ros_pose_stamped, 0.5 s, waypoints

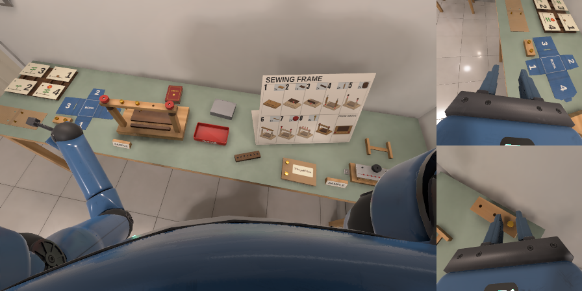R 183 -870 70, 27 -66 -70, -93 -38 0, 30. L 553 554 127, 41 64 -65, 84 -54 0, 44. Base. Camera 93 -7 808, 45 -5 -89, -12 -99 0
right_pose: {position: {x: 0.1827, y: -0.8702, z: 0.0698}, orientation: {x: 0.765, y: -0.515, z: 0.321, w: 0.217}}
right_gripper: {position: 0.0296}
left_pose: {position: {x: 0.5531, y: 0.5544, z: 0.1275}, orientation: {x: -0.798, y: -0.434, z: -0.367, w: 0.201}}
left_gripper: {position: 0.0441}
base: {forward: 0.0000, left: 0.0000, turn_left: 0.000}

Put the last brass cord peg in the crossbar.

right_pose: {position: {x: 0.1818, y: -0.8701, z: 0.0614}, orientation: {x: 0.763, y: -0.514, z: 0.326, w: 0.219}}
right_gripper: {position: 0.0066}
left_pose: {position: {x: 0.5531, y: 0.5543, z: 0.1276}, orientation: {x: -0.798, y: -0.434, z: -0.367, w: 0.201}}
base: {forward: -0.0001, left: -0.0001, turn_left: 0.000}
